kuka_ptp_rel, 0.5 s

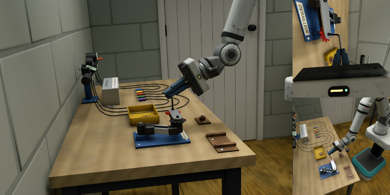R joints 1 35 123 16 -40 82, 687 -51 111, 86 -19 -47, 47 -7 88, 3. Torso joints 489. Camera 1099 828 352, -35 -91 -25, -93 37 -7

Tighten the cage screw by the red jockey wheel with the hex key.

PTP_REL {A1 -5.75, A2 0.21, A3 -0.78, A4 24.02, A5 -2.79, A6 -9.64}
GRIP(0.0)
